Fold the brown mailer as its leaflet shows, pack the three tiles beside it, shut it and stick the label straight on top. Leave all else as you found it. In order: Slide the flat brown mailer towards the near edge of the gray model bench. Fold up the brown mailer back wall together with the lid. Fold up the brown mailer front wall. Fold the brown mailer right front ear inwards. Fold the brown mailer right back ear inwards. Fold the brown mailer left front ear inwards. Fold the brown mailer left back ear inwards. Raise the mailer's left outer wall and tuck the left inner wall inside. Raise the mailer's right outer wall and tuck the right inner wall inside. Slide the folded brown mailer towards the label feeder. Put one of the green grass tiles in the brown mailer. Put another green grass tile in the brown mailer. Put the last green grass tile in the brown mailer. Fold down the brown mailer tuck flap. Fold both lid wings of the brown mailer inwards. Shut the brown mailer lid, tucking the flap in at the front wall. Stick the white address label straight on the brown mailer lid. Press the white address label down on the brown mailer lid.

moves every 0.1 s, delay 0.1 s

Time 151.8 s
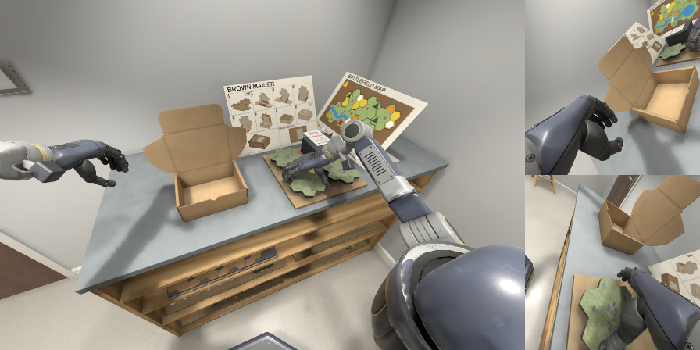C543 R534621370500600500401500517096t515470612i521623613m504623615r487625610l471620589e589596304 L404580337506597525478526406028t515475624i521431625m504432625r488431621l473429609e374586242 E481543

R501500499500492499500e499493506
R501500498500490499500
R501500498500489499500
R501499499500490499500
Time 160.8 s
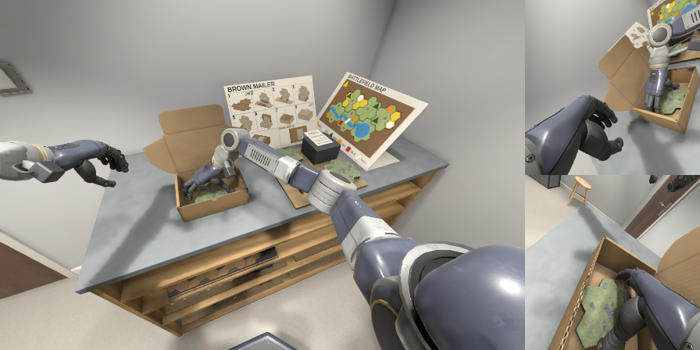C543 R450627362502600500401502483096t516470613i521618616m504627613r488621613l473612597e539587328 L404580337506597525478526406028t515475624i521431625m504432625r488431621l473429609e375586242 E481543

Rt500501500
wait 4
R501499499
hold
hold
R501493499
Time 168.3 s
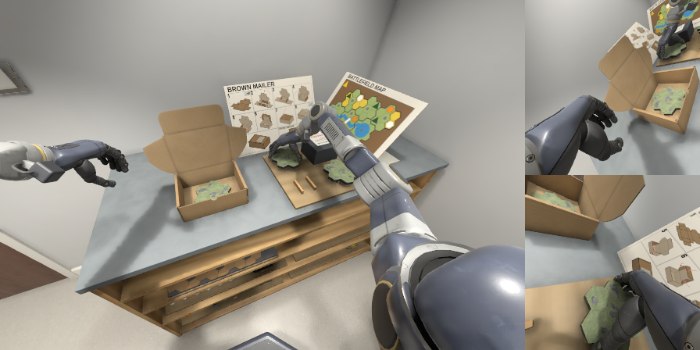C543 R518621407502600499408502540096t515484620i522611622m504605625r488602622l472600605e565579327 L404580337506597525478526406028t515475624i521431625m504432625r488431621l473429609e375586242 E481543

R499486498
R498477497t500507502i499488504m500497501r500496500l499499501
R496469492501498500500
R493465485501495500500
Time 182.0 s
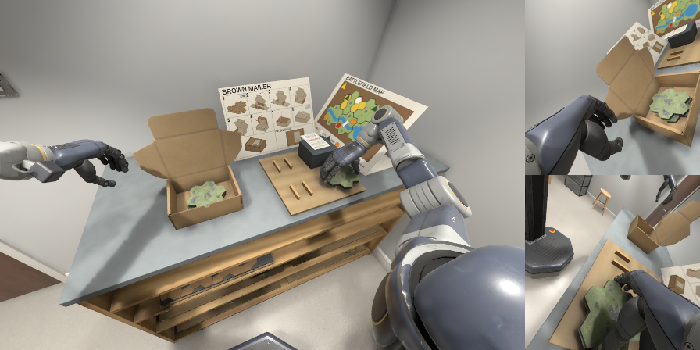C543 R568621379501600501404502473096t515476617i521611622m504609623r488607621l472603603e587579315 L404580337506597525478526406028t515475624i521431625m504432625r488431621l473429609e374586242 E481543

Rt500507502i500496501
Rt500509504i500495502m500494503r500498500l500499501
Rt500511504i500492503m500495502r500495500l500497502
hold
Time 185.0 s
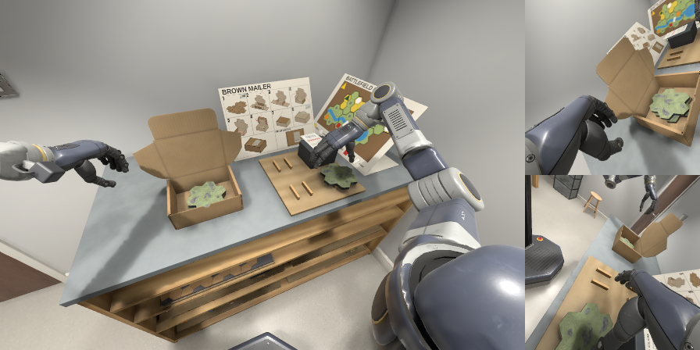C543 R558603377497600500402497478096t517475617i521616618m504619618r488618615l473611598e589573315 L404580337506597525478526406028t515475624i521431625m504432625r488431621l473429609e374586242 E481543

R521514503500501502500i500504497r500505496
R513518501500501501500r500503498
R508520500
R504520500e499504500
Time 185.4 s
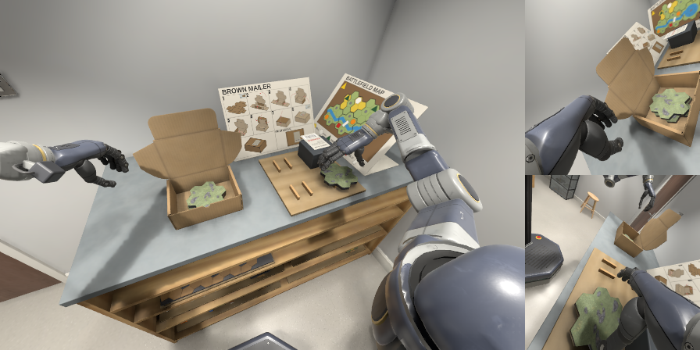C543 R567611379495600499402495480096t515470612i521623613m504624614r487624611l473613595e589574315 L404580337506597525478526406028t515475624i521431625m504432625r488431621l473429609e374586242 E481543

R501519499500500500500l499504497
R500516499
R499513499l499504496
R499512499l499504496
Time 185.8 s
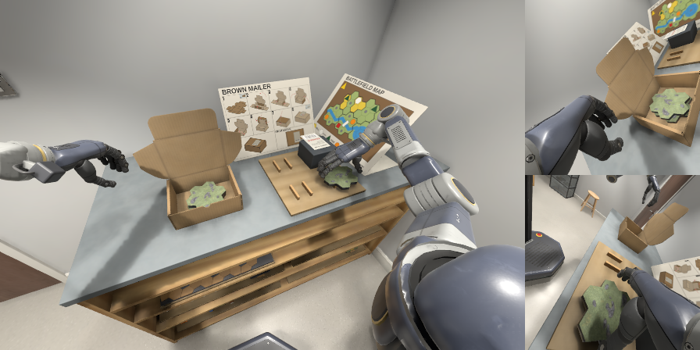C543 R568619379495600499402495480096t515470612i521623613m504624614r487624611l472617593e588577314 L404580337506597525478526406028t515475624i521431625m504432625r488431621l473429609e374586242 E481543

R500511498l499503497
hold
R500501499
R499499499
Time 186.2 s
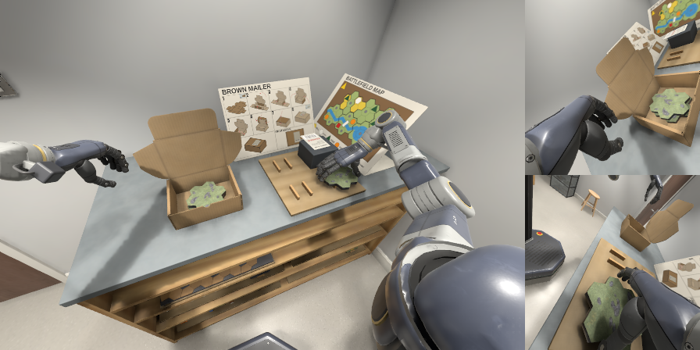C543 R568623379495600499402495480096t515470612i521623613m504624614r487624611l471620589e588579314 L404580337506597525478526406028t515475624i521431625m504432625r488431621l473429609e374586242 E481543

hold
Rt500503502i500496503m500495503r500495503l501497503
Rt500509506i500488508m500487508r500488508l501490509
Rt500511507i500488508m500488508r500488508l501490509
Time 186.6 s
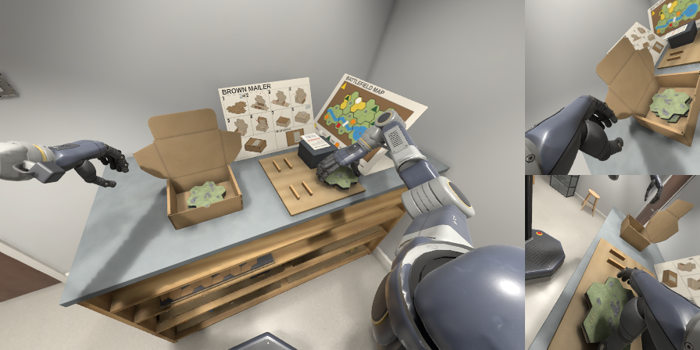C543 R567623379495600499402495480096t515471613i521621615m504621616r488621612l471619591e588579314 L404580337506597525478526406028t515475624i521431625m504432625r488431621l473429609e374586242 E481543

Rt500509506i500488508m500488508r500489507l500489509
R500499499t500501501i500498501m500489504r500489504l500490507
Rt500496497i500496501m500502499r500497502l500496503
Rt500500498i500494501m500504497
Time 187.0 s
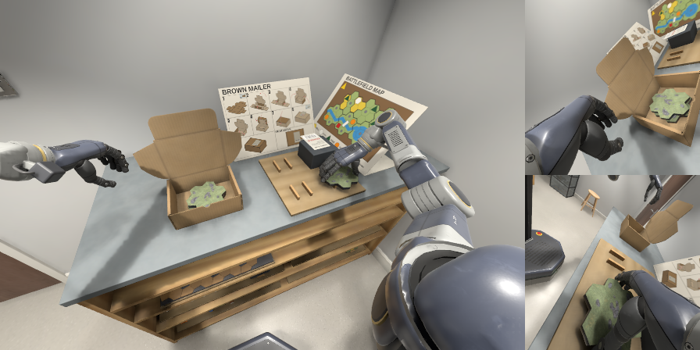C543 R567622379495600499402495480096t515477618i521615620m504606625r488606621l472605602e588579314 L404580337506597525478526406028t515475624i521431625m504432625r488431621l473429609e374586242 E481543

Rt500505501i500494502m500504498
Ri500495502m500500499
Rt500507503i500493503m500497501r500498501l500499501
Ri500492504r500497501
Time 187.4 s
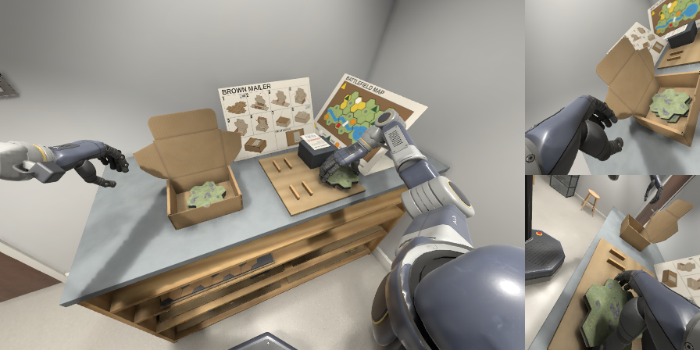C543 R567622379495600499402495480096t515479618i521612620m504610622r487609621l472605602e588579314 L404580337506597525478526406028t515475624i521431625m504432625r488431621l473429609e374586242 E481543

Ri500491504m500497502l500498501
Rt500504501i500490504m500497502r500497500
Rt500504502i500489504m500497502r500497500l500498501
Rt500505502m500497501r500497500
Rt500505502i499489504r500498500l500498501
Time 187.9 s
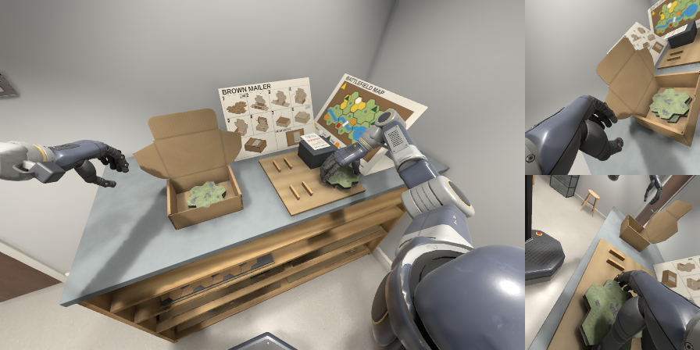C543 R567622379495600499402495480096t515482619i521610622m504606625r488604622l472603603e588579314 L404580337506597525478526406028t515475624i521431625m504432625r488431621l473429609e374586242 E481543

Rt500506502i499488504m500497501r500497500l500498501
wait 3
R500500499
hold
R500498499t499505502i500489504m500498500r500498500l500499501
R500496499
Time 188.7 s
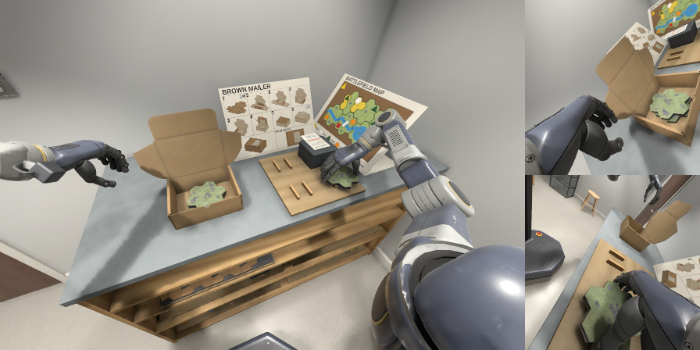C543 R567622379494600499402494480096t516484620i521607623m504602626r488601622l472600604e588579314 L404580337506597525478526406028t515475624i521431625m504432625r488431621l473429609e374586242 E481543

R500494499
R500493498t499508502i500490503m500498500r500498500l500498501
R500493498
R500495499t499507502i500491502m500497500r500498500l500498501
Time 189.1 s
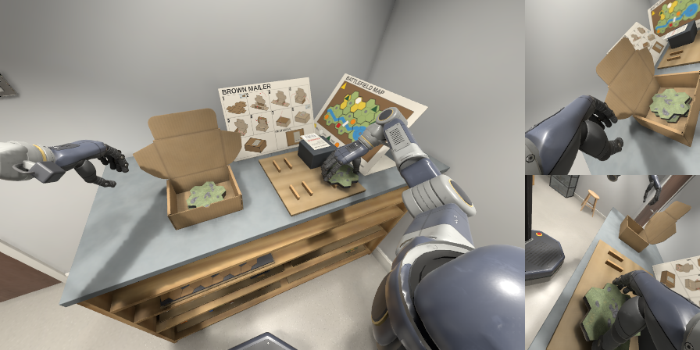C543 R567620379495600499402495481096t515486621i521604625m504601626r488599622l472599605e588578314 L404580337506597525478526406028t515475624i521431625m504432625r488431621l473429609e374586242 E481543

hold
hold
hold
R495486497
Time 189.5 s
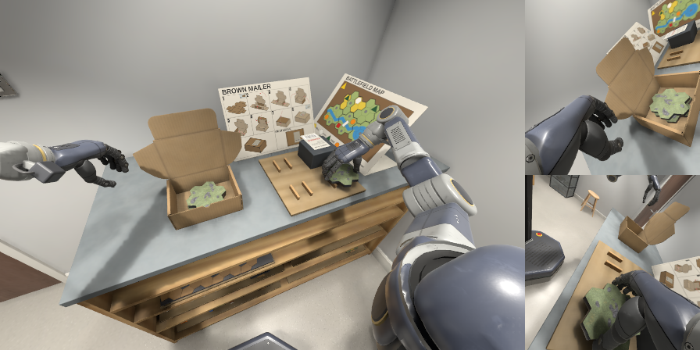C543 R568619379495600499402495480096t515487622i522603625m504600626r488597622l472597606e588578314 L404580337506597525478526406028t515475624i521431625m504432625r488431621l473429609e374586242 E481543

R489472496
R482463496t500502500i499495501m500499500r500499500e502488501
R474461495t500500499i499497501e501487502
R465469492t500498499m500501500
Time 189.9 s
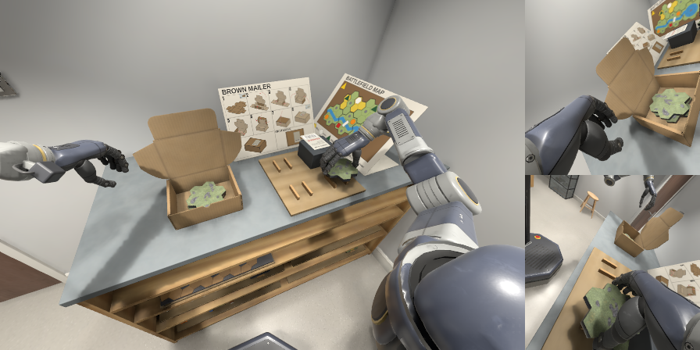C543 R563609379495600499402495480096t515488623i521602625m504600626r488597622l472597606e589575314 L404580337505597525478526406028t515475624i521431625m504432625r488431621l473429609e374586242 E481543

R459480491t499500500m500499500
R453492491500501500500t500506502i500494502
R449499491t500509502r500506500l500504498e491510505
R447502490t501509502i500496501e489509506
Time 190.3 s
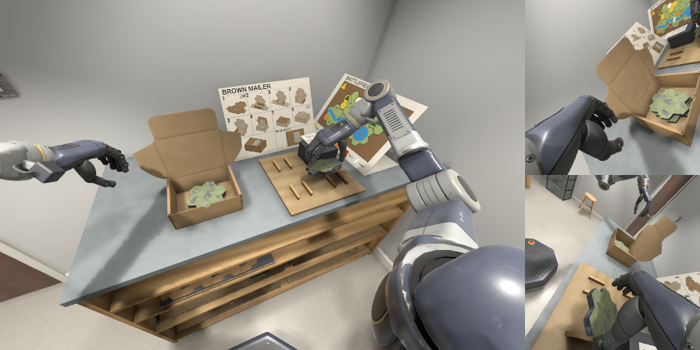C543 R545599375496600499402495481096t515488622i521599626m504599626r488597622l472597606e588575315 L404580337506597525478526406028t515475624i521431625m504432625r488431621l473429609e374586242 E481543

R448502489t500500501i500505499m500503500l500504498e487508508
R448502489e485507509
R460501492
R482500496
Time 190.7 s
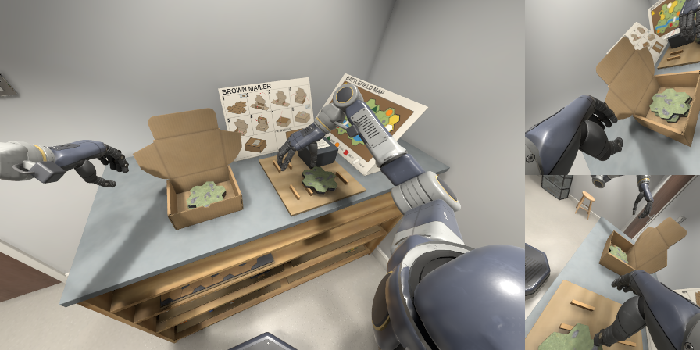C543 R522601371496600499402496481093t515492624i521600626m504601626r488602622l472602604e583579318 L404580337506597525478526406028t515475624i521431625m504432625r488431621l473429609e374586242 E481543

R498499499500501501500
R502499499
hold
hold
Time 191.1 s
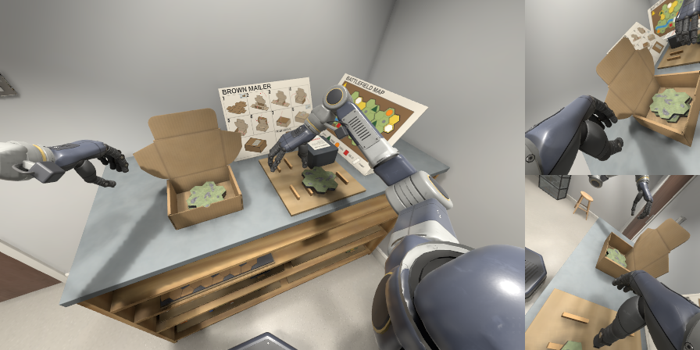C543 R517601370495600499402495482096t515491624i521602625m504602626r488603622l472602604e581580319 L404580337506597525478526406028t515475624i521431625m504432625r488431621l473429609e374586242 E481543

R519504502500504499500t500498500i500502500m500503500r500502500l500501499
R538509506500508497500t500490495i500510495m500511496r500511496l501507496
R546511507500509497500t500484492i500517490m500515492r500517492l500516488
R546511507501509497500t505484491r500513493e517499487
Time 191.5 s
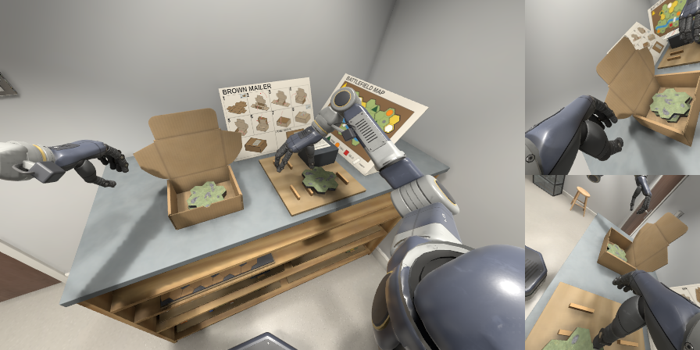C543 R526603372497600499401497488096t515488623i521605625m504605625r488606621l472602604e585581316 L404580337506597525478526406028t515475624i521431625m504432625r488431621l473429609e375586242 E481543

R545511507501509496500t501490494i500511493m500510494r500509495
R540509506500508496500t504495497i500505496r500505497
R524506503500505498500t498498498m500504498l500501499
R508501500t498500499
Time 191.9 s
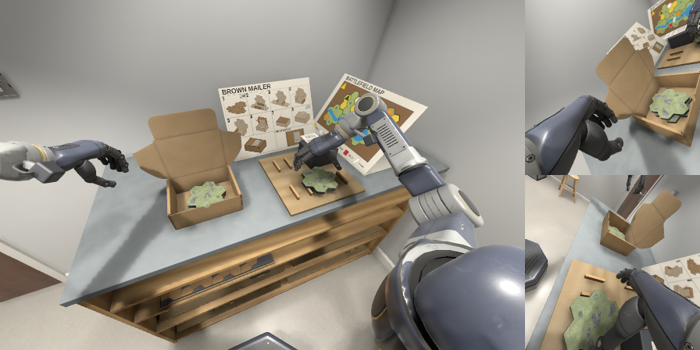C543 R545608375502600500400502501096t517473615i521620615m504620617r488620613l472617592e591581310 L404580337506597525478526406028t515475624i521431625m504432625r488431621l473429609e374586242 E481543

R501499499t497500499
hold
hold
R500513499
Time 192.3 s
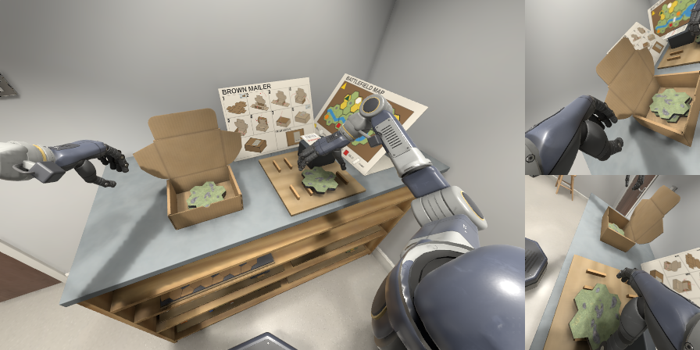C543 R547608376502600500400502503096t515473614i521621614m504621616r488622612l472618592e592581309 L404580337506597525478526406028t515475624i521431625m504432625r488431621l473429609e374586242 E481543

R501525499
R501527499
R500522499e499508497
R500518499
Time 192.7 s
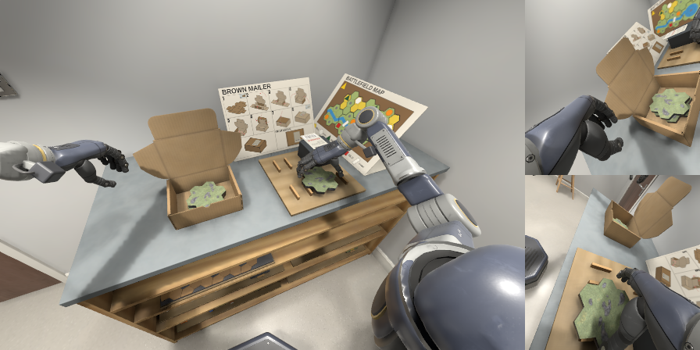C543 R548618376502600500400502503096t514473614i521621614m504621616r488622612l472618592e591586308 L404580337506597525478526406028t515475624i521431625m504432625r488431621l473429609e374586242 E481543

R500514498
R500507499
R499502499
hold
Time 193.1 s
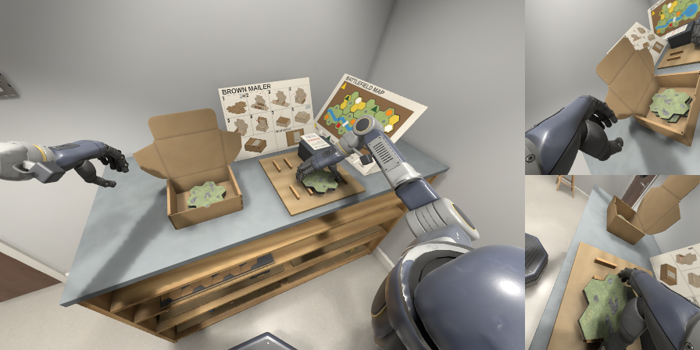C543 R548623376502600500400502503096t514473614i521621614m504621616r488622612l472618592e591588307 L404580337506597525478526406028t515475624i521431625m504432625r488431621l473429609e374586242 E481543

hold
hold
Rt501505504i500492506m500491506r500490506l500492507
Rt501512507i500488508m500488508r500487508l500488509
Ri500487508m500488508r500487508l500488509
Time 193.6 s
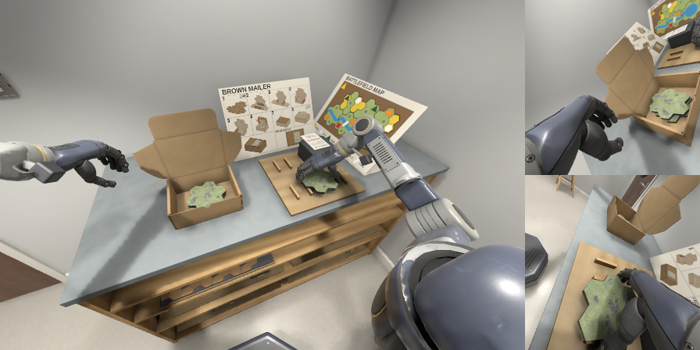C543 R547623376502600500400502503096t515475616i521618617m504618619r488618615l472614595e591589307 L404580337506597525478526406028t515475624i521431625m504432625r488431621l473429609e374586242 E481543

Rt500508505i500490506m500488505r500489505l500491506
Rt500500499i500497500m500502498r500499500l500498501
R501500499t500502499i500495501m500503497r500499500
Rt500507501i500494501m500504497
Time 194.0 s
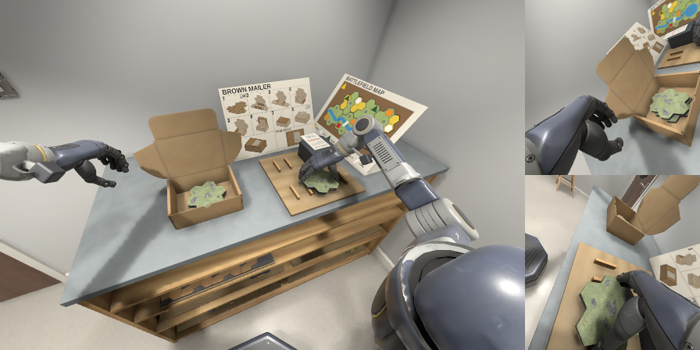C543 R547623376502600500400502503096t515479619i521612621m504608624r488609620l472604602e591589307 L404580337506597525478526406028t515475624i521431625m504432625r488431621l473429609e375586242 E481543

hold
Rt500506503i500493503m500497502l500499501
Rt500505502r500498501
Ri500491504m500497502l500498502
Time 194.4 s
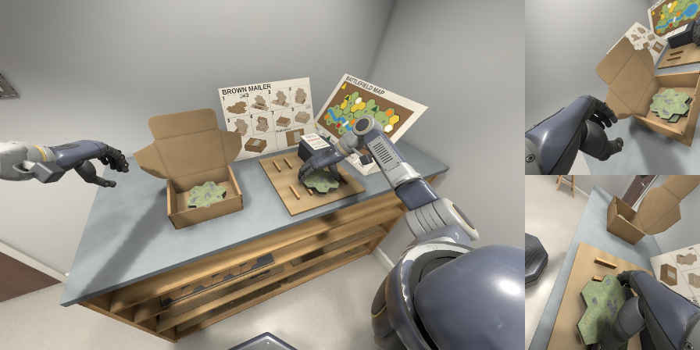C543 R548623376502600500400502503096t515483620i521612621m504609623r488611620l472605602e591589307 L404580337506597525478526406028t515475624i521431625m504432625r488431621l473429609e375586242 E481543

Rt500506501i499490504m500497501r500497501
Rt500505501r500496501
hold
hold
hold
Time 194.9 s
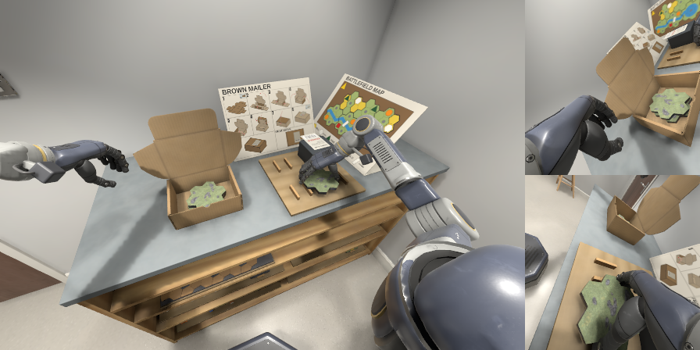C543 R548623376502600500400502503096t515484620i521611622m504606624r488609620l472603603e591588307 L404580337506597525478526406028t515475624i521431625m504432625r488431621l473429609e375586242 E481543

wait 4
R500499499500500500500
R500496499
R500494499
R501492499t501506502i499489504m500497502l500497501
R501490499
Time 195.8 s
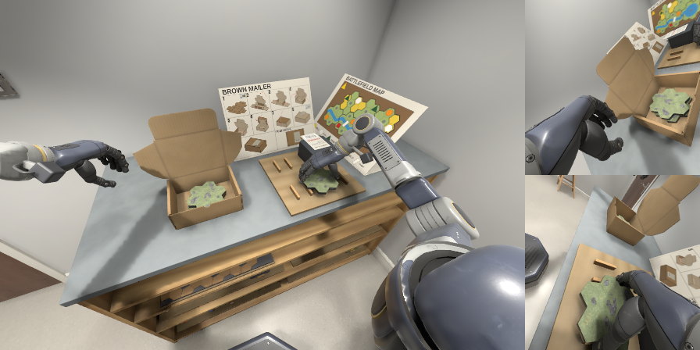C543 R547622376503600500400503502096t515485620i521609622m504606624r488609620l472603603e591588307 L404580337506597525478526406028t515475624i521431625m504432625r488431621l473429609e375586242 E481543

R501490499t500505502i500493503r500496501
R500491499t499505501i500496501m500498500
R500492499t499505501m500498500l500500501
R499495499t499506502i501497501m500497500r500492502
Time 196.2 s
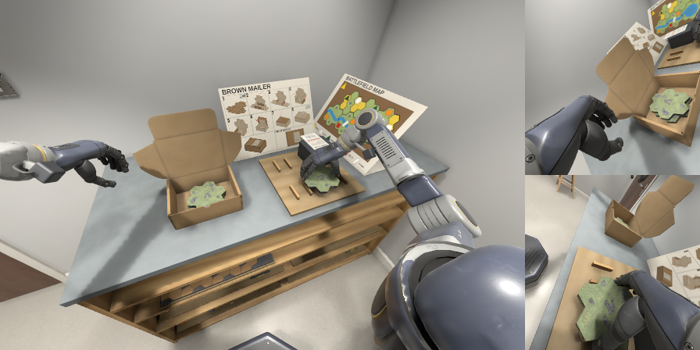C543 R548618376502600500400502503096t515487621i520604625m504604626r487607621l472600604e592586308 L404580337506597525478526406028t515475624i521431625m504432625r488431621l473429609e374586242 E481543

hold
R500499499
Rt499509502r501496501l501499501
Ri500498501m500498500
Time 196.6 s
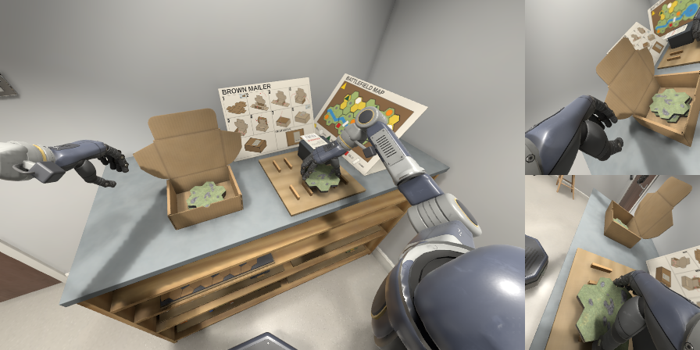C543 R547617376502600500400502503096t515486621i521602625m504602626r487604622l472600605e592586308 L404580337506597525478526406028t515475624i521431625m504432625r488431621l473429609e374586242 E481543

hold
R499497499t499506501i500497501m499496500
R495490498
R489481497r500495501
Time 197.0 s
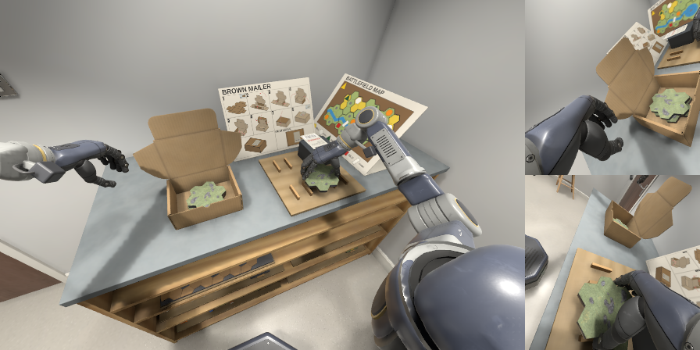C543 R547617376502600500400502503096t515489622i521603625m504603626r488605622l473597606e592586308 L404580337506597525478526406028t515475624i521431625m504432625r488431621l473429609e374586242 E481543

R480475496t498505501i500496501m500496501l499501500e497487509
R470473494e495486511
R462477493
R456483492500499500500
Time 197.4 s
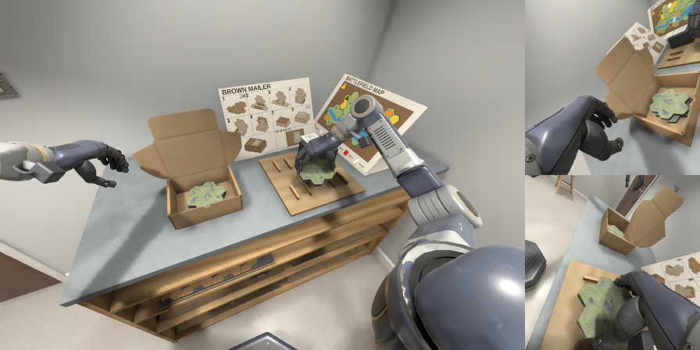C543 R539607374503600500400503503096t515489622i520601626m504601626r488603622l472597606e591581311 L404580337506597525478526406028t515475624i521431625m504432625r488431621l473429609e374586242 E481543

R452491491
R449497491m500496500e482499514
R448500491t499509503i501492500m500491500r500498501l500495502e480498515
R447499490t499507503i501493500m500492500e477500515
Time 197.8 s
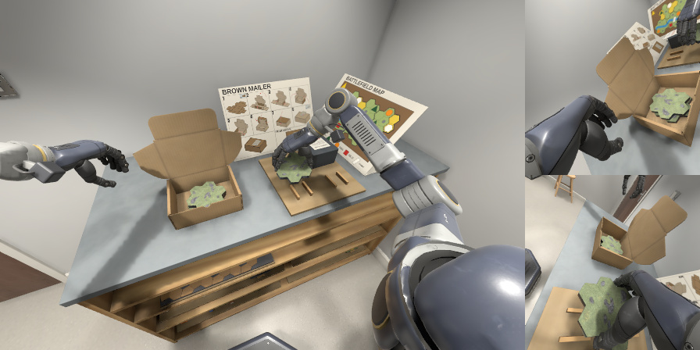C543 R518602371503600500400503502096t515490623i520601626m504602626r488603622l472598606e584580317 L404580337506597525478526406028t515475624i521431625m504432625r488431621l473429609e375586242 E481543

R447499490t500506503m500494500r500499500e475497516
R448500490500499501500t500506502i500498500r500501500
R448500490t500506502m500496500
R448500490t500505502r500501499
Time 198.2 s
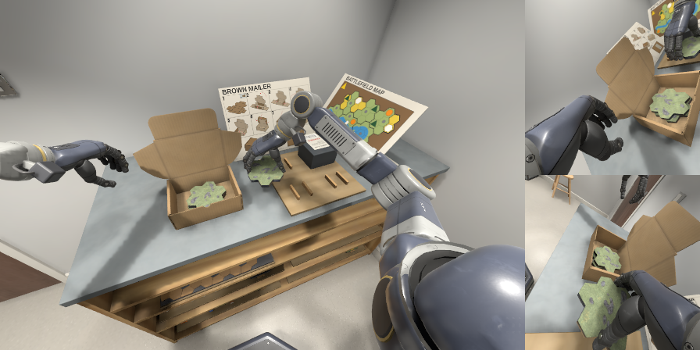C543 R494602367503600500400503501096t514487623i521597625m504600626r488602622l472593608e573579324 L404580337506597525478526406028t515475624i521431625m504432625r488431621l473429609e375586242 E481543

R448500490r500502499e468493513
R448501489
R449501488t500504501m500497500r500499500
R449501488r500499500
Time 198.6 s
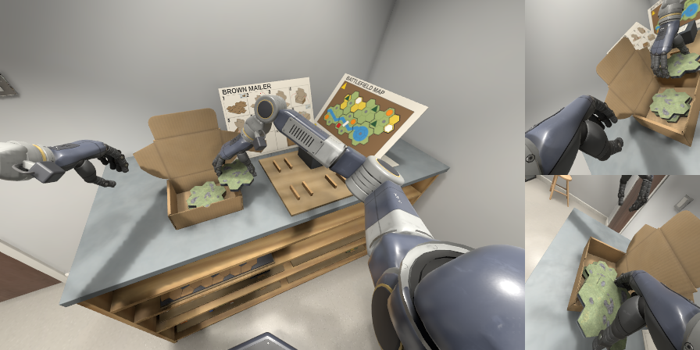C543 R471603363503600499400503501096t515488623i521597625m504600626r488605621l472593608e559577329 L404580337506597525478526406028t515475624i521431625m504432625r488431621l473429609e375586242 E481543

R449501488e460492506
R453501489501499500500t500503501e461490504
R472501493
R491500497
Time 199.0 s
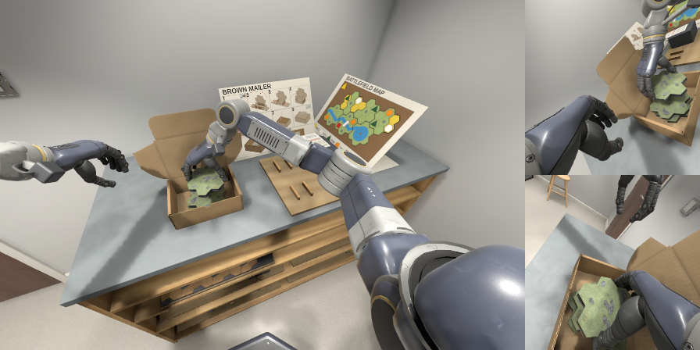C543 R448604358503600500400503500095t515488623i521597625m504599626r488603621l472593608e541574332 L404580337506597525478526406028t515475624i521431625m504432625r488431621l473429609e375586242 E481543

hold
R503499500500500501500
hold
R501499499
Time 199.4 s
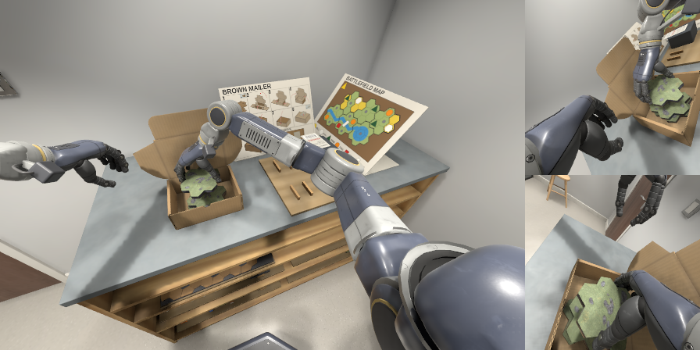C543 R446604357503600500400503500096t515487623i521597625m504599625r488603621l472593608e539573332 L404580337506597525478526406028t515475624i521431625m504432625r488431621l473429609e375586242 E481543

hold
hold
R502499499
hold
R502499499
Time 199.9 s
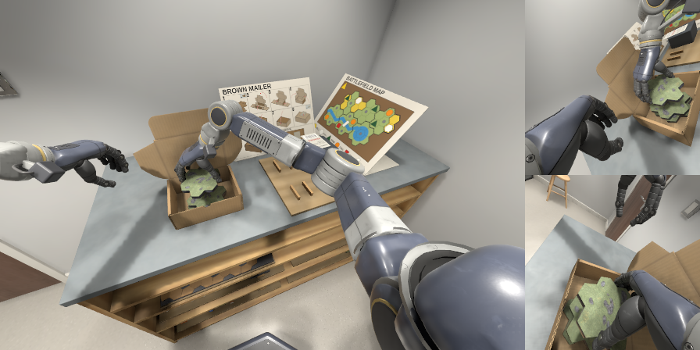C543 R446604357502600500400502500096t515487623i521597625m504599625r488603621l472593608e539574332 L404580337506597525478526406028t515475624i521431625m504432625r488431621l473429609e375586242 E481543

hold
hold
R502512501
R502525502
R502529501
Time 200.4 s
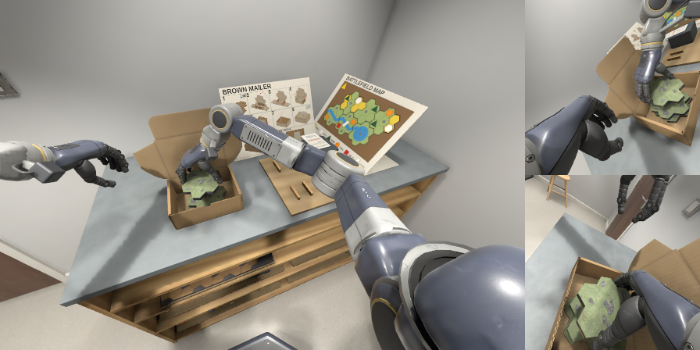C543 R446608358502600500400502500096t515487623i521597625m504599625r488603621l472593608e540575332 L404580337506597525478526406028t515475624i521431625m504432625r488431621l473429609e375586242 E481543

R502526500
R502519499
R501513499
R501510499e500503499
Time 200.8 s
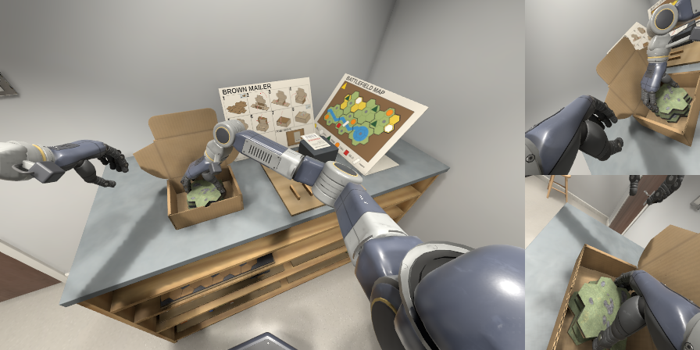C543 R447618358502600500400502500096t515487623i521597625m504599625r488603621l472593608e541581330 L404580337506597525478526406028t515475624i521431625m504432625r488431621l473429609e375586242 E481543

R501508499e500501500
hold
R501502499
hold
